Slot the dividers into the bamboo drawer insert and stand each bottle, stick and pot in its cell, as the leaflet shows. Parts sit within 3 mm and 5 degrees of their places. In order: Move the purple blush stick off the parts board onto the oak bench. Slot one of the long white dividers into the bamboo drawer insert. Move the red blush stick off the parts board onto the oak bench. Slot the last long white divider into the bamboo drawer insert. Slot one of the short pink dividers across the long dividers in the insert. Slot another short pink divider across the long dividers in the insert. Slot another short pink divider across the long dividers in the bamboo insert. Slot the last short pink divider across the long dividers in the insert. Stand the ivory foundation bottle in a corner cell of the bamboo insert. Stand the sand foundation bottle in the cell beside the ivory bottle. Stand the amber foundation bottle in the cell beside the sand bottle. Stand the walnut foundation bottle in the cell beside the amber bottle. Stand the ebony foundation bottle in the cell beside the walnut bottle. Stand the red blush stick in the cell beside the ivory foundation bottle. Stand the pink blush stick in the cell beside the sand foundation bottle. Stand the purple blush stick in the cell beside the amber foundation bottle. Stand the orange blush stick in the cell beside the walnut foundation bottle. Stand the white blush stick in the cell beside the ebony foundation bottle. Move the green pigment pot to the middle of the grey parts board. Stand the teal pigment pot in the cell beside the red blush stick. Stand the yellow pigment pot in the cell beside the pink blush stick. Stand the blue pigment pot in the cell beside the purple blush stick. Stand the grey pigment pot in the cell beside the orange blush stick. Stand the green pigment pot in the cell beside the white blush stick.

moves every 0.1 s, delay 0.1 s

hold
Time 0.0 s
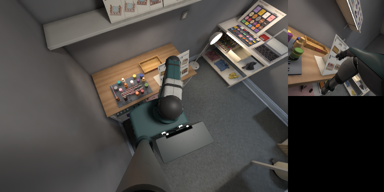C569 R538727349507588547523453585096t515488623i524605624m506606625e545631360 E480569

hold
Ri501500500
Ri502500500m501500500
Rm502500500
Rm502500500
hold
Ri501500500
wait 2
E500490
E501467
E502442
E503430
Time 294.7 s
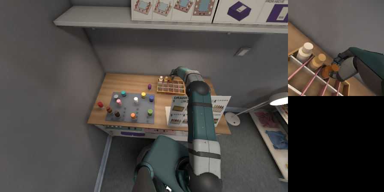C558 R569687421501600500511500599018t516529624i524562625m507562625e560593315 E535558

hold
hold
Rt501508498i499496499m500496499
Rt501500500i500499500m500499500
Rt500498500i500502500m500502500
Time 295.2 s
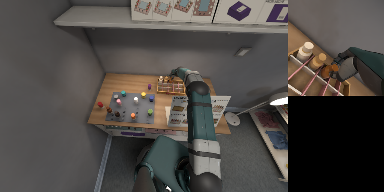C558 R569688421501600500511499599018t516529624i524563625m507563625e560593315 E535558

Rt500496500i500504500m500504500
Rt499493500i500509500m500510500
Ri500509500
Rt500496500i500505500
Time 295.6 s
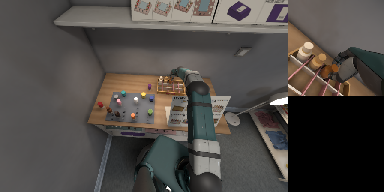C558 R569687421501600501511499599031t515523624i524569625m507570625e560593315 E535558

Rt500499500
hold
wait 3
R500494500
R500483500
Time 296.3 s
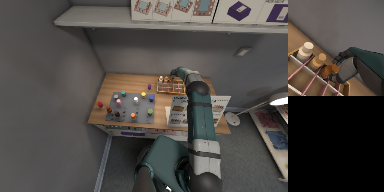C558 R569687421501600500511500599037t515521624i524573625m507573626e560593315 E535558

R491475495500499500500
R477474487500497500500
R465480480500495500500
R458489475499494500500
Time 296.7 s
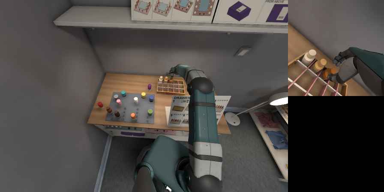C558 R562677418501600501508499600037t515521624i524573625m507573626e558584312 E535558

R454496474499493500500
R453498474500493500500
R452498473500492500500
R452497473499492500500
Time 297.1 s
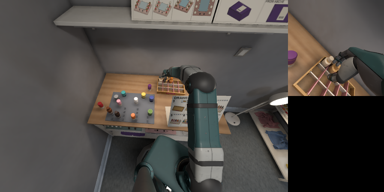C558 R543675406501600501497499600037t515521624i524573625m507573626e550572307 E535558

R452498473499492500500
R452498474499492500500
R451497474499492500500
R451497473500491500500
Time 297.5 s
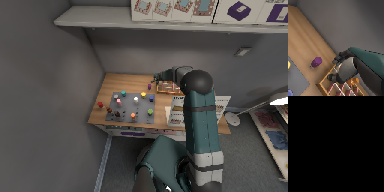C558 R523674395501600500485500599037t515521624i524573625m507573626e541564301 E535558

R452498473500491500500
R452498473500491500500
R452498473499491500500
R452497473499491500500
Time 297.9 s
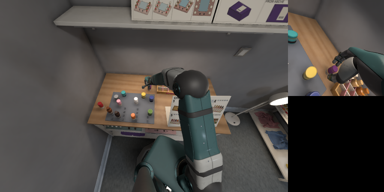C558 R503673383501600501471499596037t515521624i524573625m507573626e533559296 E535558

R451497473500491501500
R451498473500490501500
R452498473499490500500
R452498473499490500500
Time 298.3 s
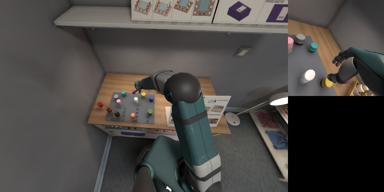C558 R482672371500600501458500591037t515521624i524573625m507573626e525557291 E535558

R451497472500490500500
R452497472500490501500
R452497472500491501500
R451498472500490500500
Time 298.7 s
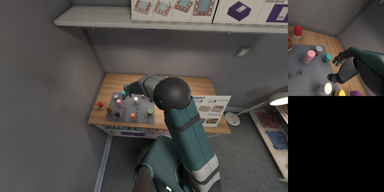C558 R462671360500600501445500583037t515521624i524573625m507573626e517556286 E535558

R451498472500490500500
R452497473500491500500
R452498472499491500500
R452498472500491500500
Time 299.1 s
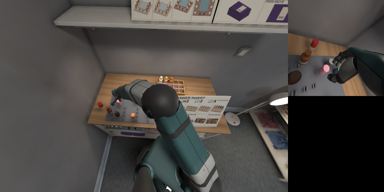C558 R441670348500600500433500574037t515521624i524573625m507573626e508558281 E535558

R453500473500491501500
R457505474500492501500
R468511480500494500500
R484516490
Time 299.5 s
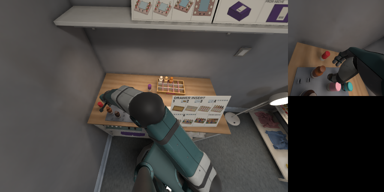C558 R423671337500600500424500565037t515521624i524573625m507573626e500562277 E535558

R495514497
R499508499
R500503499
R500501499
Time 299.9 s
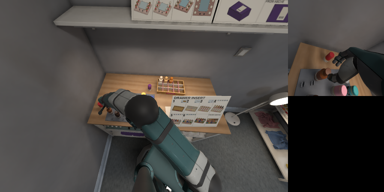C558 R420676336500600500423500564037t515521624i524573625m507573626e496566278 E535558

hold
R500500500500500500500
hold
R500503500
R500509500
R500515500
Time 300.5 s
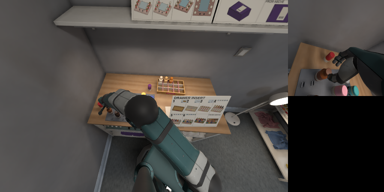C558 R420677336500600500423500564037t515521624i524573625m507573626e496566278 E535558

R500518499
R501518499
R501515500
R501510500
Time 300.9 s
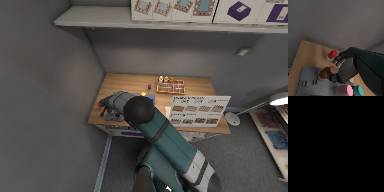C558 R420684336500600500423500564037t515521624i524573625m507573626e494571279 E535558

R500504500
hold
hold
Rt500505500i499495500m500494500
hold
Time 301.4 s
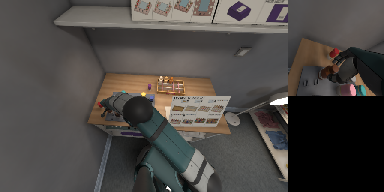C558 R420687336500600500423500564037t515521624i524573625m507573626e493572280 E535558

Rt500505500i500495500m500494500
Rt500504500i500495500m500494500
Rt500504500i500495500m500494500
Rt500504500i500495500m500494500
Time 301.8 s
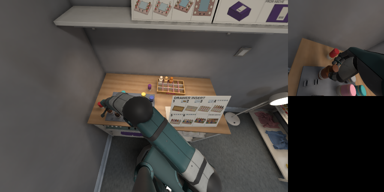C558 R420687336500600500423500564024t515526624i524566625m507566626e493572280 E535558

Rt500499500i500495500m500499499
Rt500501500i500499500m500498499
Rt500509498i499498499m499495498
Rt501516496i499496498m499493497
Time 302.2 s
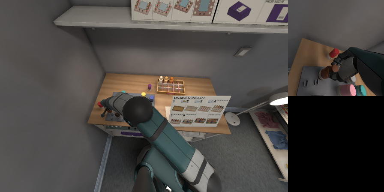C558 R420687336500600500423500564021t515526625i524562626m507563626e493572280 E535558

R500498500t501514496i499495498
R500488500m500493498
R500475500t501512497i499494499
R502461500
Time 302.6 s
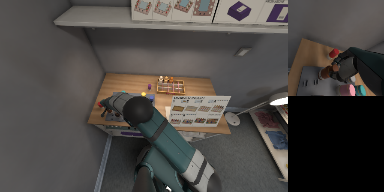C558 R420685336500600500423500564018t515529624i524562625m506563625e494571280 E535558

R506453502500501500500i499494498m500492497
R516453508500503500500t501514496i499493497m500491496
R528461514500505500500t501516495i499492497
R538476520500507500500t501517495m499491496
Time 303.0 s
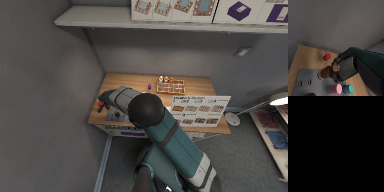C558 R423667337500600500424500566018t516529624i524562625m507562626e500560276 E535558

R545488523500508500500
R548495525500509499500
R549497526500510499500
R549497526500510500500
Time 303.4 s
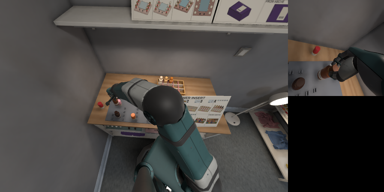C558 R441660346500600500433500574018t516529624i524562625m506562626e510553276 E535558

R549497525500510500500
R550498525500510499500
R549497526500510499500
R549498525500510500500
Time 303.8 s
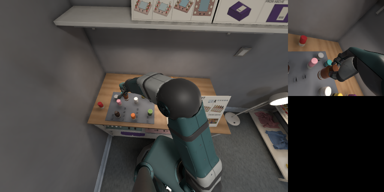C558 R462659357500600500445500583018t516529624i524562625m506562626e519550279 E535558

R550497525500510500500
R550497525500510499500
R550497525500510499500
R550497525500510500500
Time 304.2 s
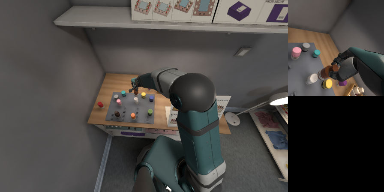C558 R482658368500600500458500591018t516529624i524562625m506562626e527549282 E535558

R549497525500510500500
R550497525500510500500
R550498525501509500500
R550498525501509500500
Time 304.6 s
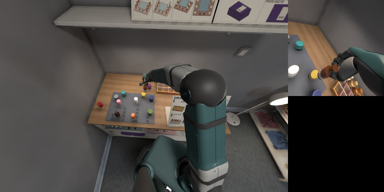C558 R503657379500600499472501596018t516529624i524562625m506562626e534549286 E535558

R550497524500509500500
R550497525500509500500
R550497525500509500500
R550498524500509500500
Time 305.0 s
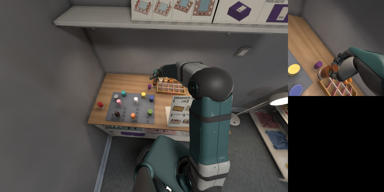C558 R524656390500600500486500599018t516529624i524562625m506562626e542552291 E535558

R549497524500508500500
R549497524501508499500
R550497524501508500500
R550497524500508500500
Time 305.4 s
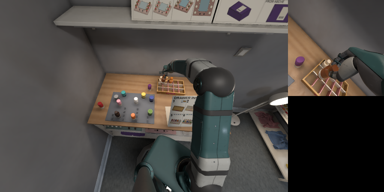C558 R545655400500600500499500600018t516529624i524562625m506562626e550557296 E535558

R549497524500507500500
R549498524501507500500
R548500523501507500500t500517495
R545510522501506500500
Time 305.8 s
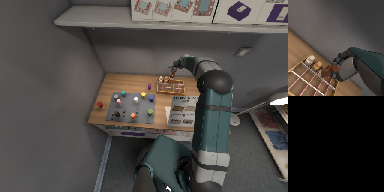C558 R566655411500600499511501599018t516529624i524562625m506562626e558565302 E535558

R540523519501505500500
R527537513500503500500
R513543506
R505536501501500500500
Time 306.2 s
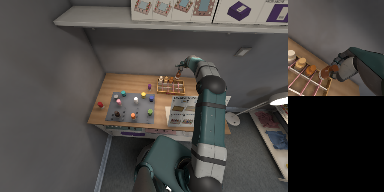C558 R581664419500600499519501598017t515529624i524562625m506562626e565580309 E535558

R502524500
R501512500501500500500
R500505500
hold
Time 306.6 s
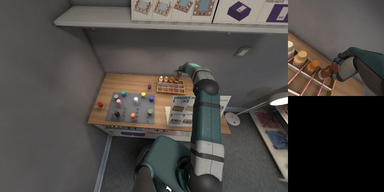C558 R583676420500600500519500598017t515529624i524562625m506562626e566587312 E535558

R500500499
hold
hold
R499506500501499499500
R498513500501498498500
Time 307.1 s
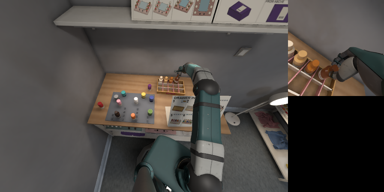C558 R583676420500600500519500598017t515529624i524562625m506562626e566587312 E535558

R498520500
R500523500
R500519499
R500511500
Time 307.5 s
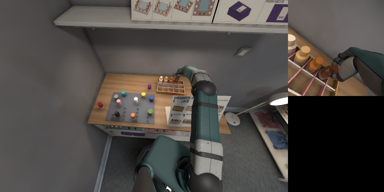C558 R582684420502600501517499599017t515529624i524562625m506562626e566591313 E535558

R500505500
hold
hold
R500499499500500500500
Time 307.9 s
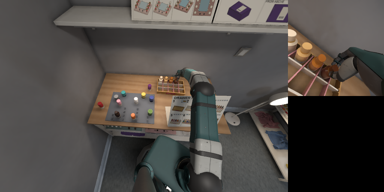C558 R582688420502600501517499599017t515529624i524562625m506562626e566594314 E535558

hold
Rt501513496i499494498m500493497
Rt500504499i500498499m500498499
Rt500499500i500501500m500501500
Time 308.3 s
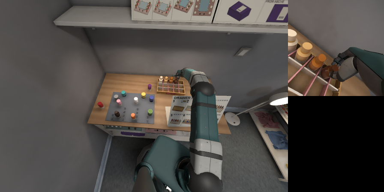C558 R582688420502600501517499599018t515529624i524562625m506562626e566593314 E535558

Rt500497500i500503500m500503500
Rt500495500i500505500m500505500
R500500500t500492500i500510500m500511499
Rt500495500m500508500
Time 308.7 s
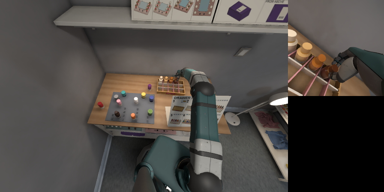C558 R582687420502600501517499599027t515524624i524566625m506567626e566593314 E535558

Ri500505500m500504500
hold
hold
R500498500
R500488500
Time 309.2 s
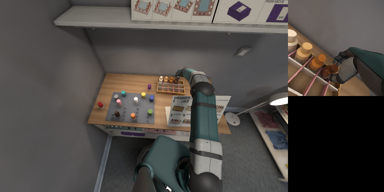C558 R582687420502600501517499599037t515520624i524573625m506573625e566593314 E535558

R498478498
R486474490500498500500
R472476482500496500500
R461484475500495500500
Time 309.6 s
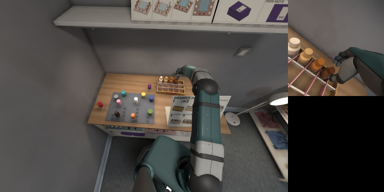C558 R578679417502600501515498599037t515520624i524573625m506573625e564586312 E535558

R456493472499494500500
R455498471499493500500
R455498471499493500500
R454498470499493500500
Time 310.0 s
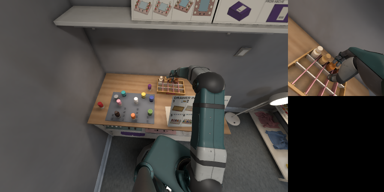C558 R560675405502600502506498600037t515520624i524573625m506573625e557571306 E535558

R454498471499493501500
R453498471500493501500
R453497471500492500500
R453497471499491500500
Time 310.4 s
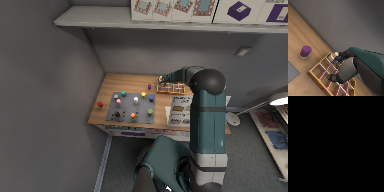C558 R540674392501600502495498600037t515520624i524573625m506573625e549562300 E535558

R454497471499492500500
R454498471499492501500
R453498471499491500500
R453498471499490500500
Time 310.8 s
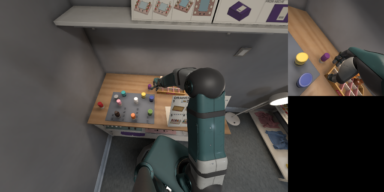C558 R521673379501600501482499598037t515520624i524573625m506573625e541555294 E535558

R453498470500490500500
R453497470500490501500
R453497470499490501500
R453498470499490500500
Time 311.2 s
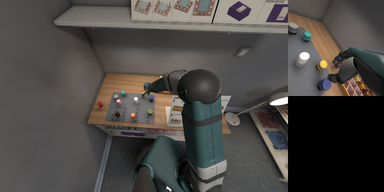C558 R502672367501600501467499594037t515520624i524573625m506573625e533551288 E535558

R453498471500490500500
R453497470500490501500
R453497470499489500500
R453498469499489500500
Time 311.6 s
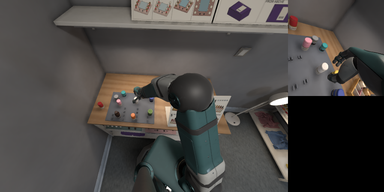C558 R482671354500600501453499588037t515520624i524573625m506573625e525549283 E535558

R453498469500489501500
R453497469500489501500
R454497470499489500500
R453498470499490500500
